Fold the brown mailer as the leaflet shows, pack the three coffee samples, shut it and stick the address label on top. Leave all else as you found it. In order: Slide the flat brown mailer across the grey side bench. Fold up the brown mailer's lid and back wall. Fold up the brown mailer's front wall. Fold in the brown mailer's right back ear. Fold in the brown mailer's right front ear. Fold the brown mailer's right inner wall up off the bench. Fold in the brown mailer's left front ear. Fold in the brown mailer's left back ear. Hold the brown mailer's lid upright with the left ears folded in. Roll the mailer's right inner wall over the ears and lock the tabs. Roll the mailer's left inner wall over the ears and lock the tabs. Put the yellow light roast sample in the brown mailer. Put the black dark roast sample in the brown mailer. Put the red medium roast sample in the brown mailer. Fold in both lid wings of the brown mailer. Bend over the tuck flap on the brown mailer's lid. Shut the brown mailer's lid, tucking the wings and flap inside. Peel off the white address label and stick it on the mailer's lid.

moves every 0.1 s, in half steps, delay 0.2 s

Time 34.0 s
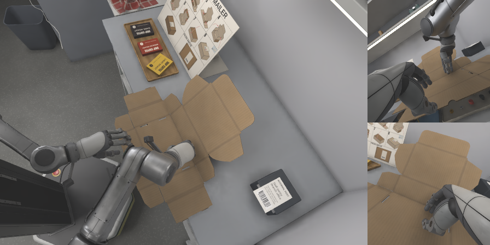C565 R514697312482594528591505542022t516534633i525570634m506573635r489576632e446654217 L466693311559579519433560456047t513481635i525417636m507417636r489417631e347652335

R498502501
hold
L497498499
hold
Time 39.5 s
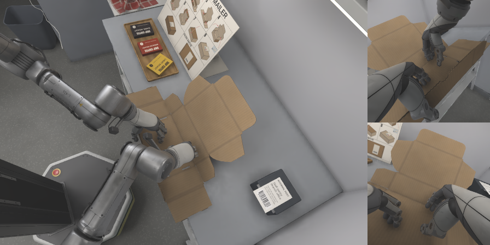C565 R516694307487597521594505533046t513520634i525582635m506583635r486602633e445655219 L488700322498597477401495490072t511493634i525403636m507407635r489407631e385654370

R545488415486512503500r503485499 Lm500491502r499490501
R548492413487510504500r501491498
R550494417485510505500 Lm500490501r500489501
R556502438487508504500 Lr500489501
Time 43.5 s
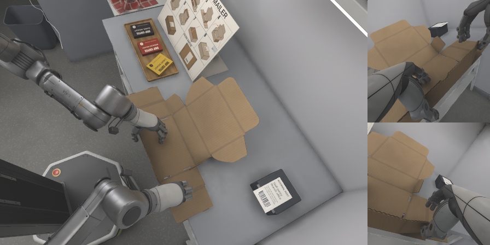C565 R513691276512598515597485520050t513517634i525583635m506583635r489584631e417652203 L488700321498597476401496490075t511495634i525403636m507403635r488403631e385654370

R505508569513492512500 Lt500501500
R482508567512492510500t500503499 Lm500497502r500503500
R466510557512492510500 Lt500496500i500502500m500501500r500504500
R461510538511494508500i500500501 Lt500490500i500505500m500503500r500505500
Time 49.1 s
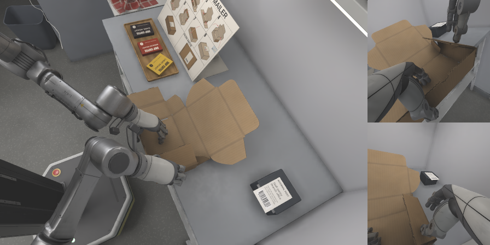C565 R507675291516595526593495463046t514521634i525583636m506583635r489584631e428656218 L489700321498597477401496491069t512492634i525407636m508408634r489407630e386653370

R495424476509486473500e495486440
R493438477510478484500
R485476492506474499500
R475508508502472513500t500501500
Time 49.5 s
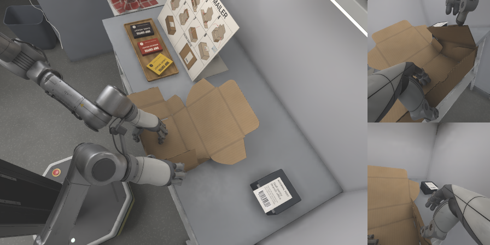C565 R506663289527591532594482470050t513517634i525583636m506583635r489584631e428655211 L488700321498597477401496491069t512492634i525407636m508407635r489407631e386653370

R470522515499470521500t500502500
R473520513498472519500
R485510505
R494500501501496502500t500501500
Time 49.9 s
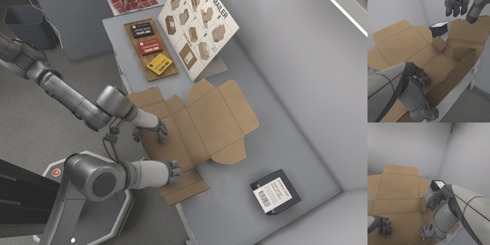C565 R500665291509592537600494493049t513518634i525583636m506583635r489584631e432651201 L489700321498597477401496491069t512492634i525407636m508408635r489407630e386653370

hold
hold
R496514506493488508500t500498500i500502499m500502500r500502500e531496496
R494530514485476514500t499494500i500506500m500506501r500506500e555494495
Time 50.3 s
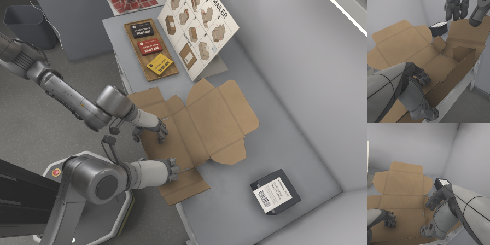C565 R499665291507592538600494495049t513518634i525583636m506583635r489584631e432651200 L489700321498597477401496491069t512492634i525407636m508408635r489407630e386653370

R495536516481474516500t499491500i500509500m500509500r500509500e559494502
R495536516480472514500t498490500i500510500m500510500r500510500
R495536516487468509500t499492500i500507500m500508500r500507500
R497538517494468505500i500504500m500504500r500504500
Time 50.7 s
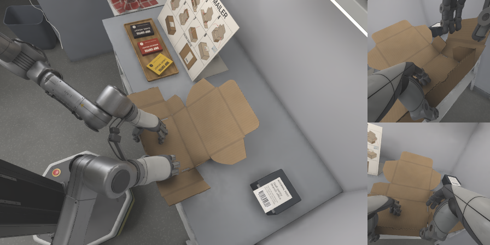C565 R497673294491596525599506514066t512510634i525592636m506592635r489593631e444650200 L489700321498597477401496491069t512492634i525407636m508408635r489407630e386654370

R503552514499474503500
R505570511501482502500
R505586506e492498493
R504592503502498499500e484504499
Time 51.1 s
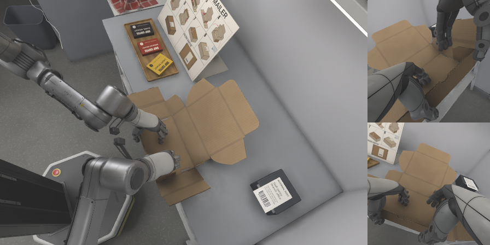C565 R497683296484597520594509532075t511505634i525596636m506596635r489597631e449648198 L489700321498597477401496491069t512492634i525407636m508408635r489407630e386654370

R500570500
R499540498
R500524500
R497526499
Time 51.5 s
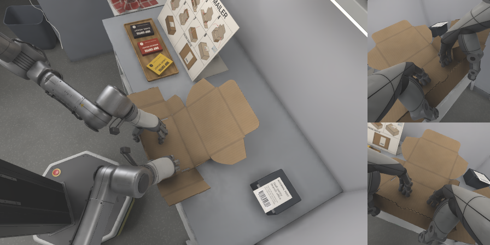C565 R498699297484597520594509534074t511505634i525596636m507595635r489596631e446648198 L489700321498597477401496491069t512492634i525407636m508408635r489407630e386654370

Rm500503501
Rr499503502
R497522499m499504502r499504502
Rm499505502
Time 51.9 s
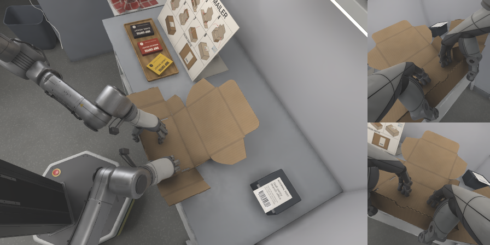C565 R498700297487597520594505534074t511505634i525596636m507594634r489595630e445649198 L488700321498597477401496491069t512492634i525407636m508407635r489406631e386653370

Rm498506502r499506502 L491520500t500497501i500502500m499503501
Rm498507502 L492500502496496511500t501485500i500508500m499506500
Rr498507502 L488478508497492508500t502471496i499516498m499511499
Rm498508502 L478468536501486497500t503464492i499520497m499513498
Rr498508501 L462472566504478487500t501474493i499513498m500508499e425496515
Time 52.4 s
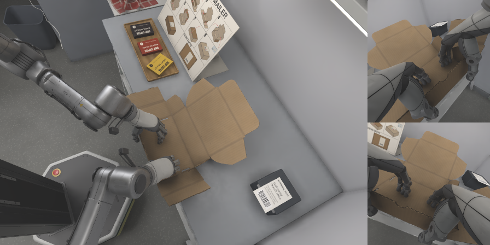C565 R499700297488597520594505534074t511505634i525596636m507593635r489594631e444649198 L487700321497597476401494490063t512488634i525410636m507408635r489410631e385654370

R495524498m498506502 L454478579506476481500t497515502i501494501m500500501r500504500e408492513
Rm498505501 L471488553505484488500t495527505m500497502e440494505
Rt500499500i500501500 L491498518503494496500
Rt500504500i500499500m500499500r500497500 Lt499507501
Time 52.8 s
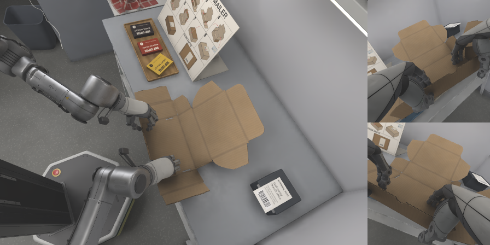C565 R498700297488597520594504534076t511505634i525596636m506598635r488597631e444649198 L479693334509597479403504475033t515469632i524422634m506419634r489415631e369653373

Rt500507500i500497500m500497500r500494500 Lt500499500
Rt500507500 Lt501497500
Rt500506500i500496500m499497501r500494501
Rt500505500i500496500m499496501r500493501
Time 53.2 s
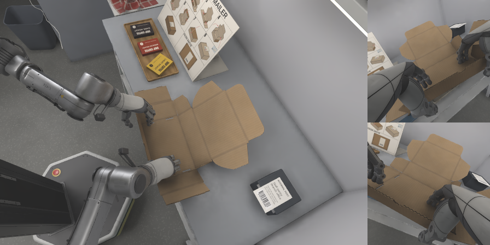C565 R499700297488597521594504534072t512507634i525595636m507597634r489596631e444649198 L479693335510597480404505474050t513484634i525417635m506417635r489416631e369653372

R500500500500500500500t500505500i500496500m499495501
Rt500505500i500496500m499494501r499492501
R498500501t500505499i500496499m500495500r499494500
Rt500506499i500495499m500495500r500495500
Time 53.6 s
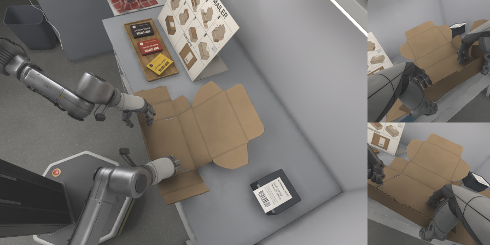C565 R499700297490597520594503534061t513514634i525590636m506592635r489590631e444649198 L480693335510598480404504474049t513482634i525417635m506417635r489416631e369653372

Rt500506500i500495500m500495500r500495500
Rt500503500m500496500r500495500
R497502499t500501500m500497500r500495500 L495498507501498497500
R497508499500500504500i500499500m500497500r500495500 L479492530503492492500
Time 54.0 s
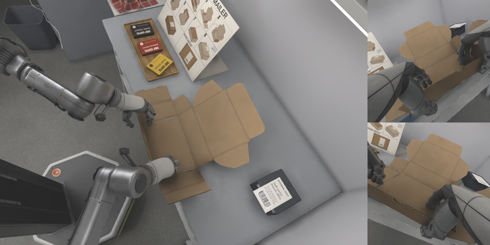C565 R499700297488597520594504534049t514520634i525584635m506587635r489584631e444649198 L480693335510598480404504474049t513482634i525417635m506417635r489416631e369653372

R495514498499500507500 L467488550506484486500
R491518496498500510500t499500500 L461488560508482485500
R488522495 L474490555506484486500
R489524496500502509500 L519498542501490493500e504498512
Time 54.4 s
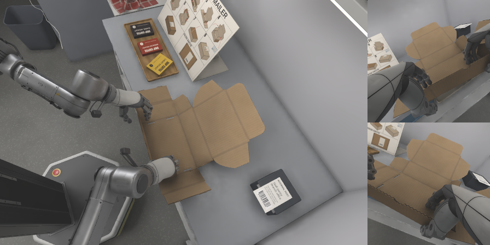C565 R499700298487597520594506534048t514519634i525582635m507585635r489581631e445649198 L475691343518597484406512467049t513482634i525417635m506417635r489416631e358651371

L557506525494498501500
L575510507491502504500
Rt500499500 L572512491489500505500
L562510471490500503500
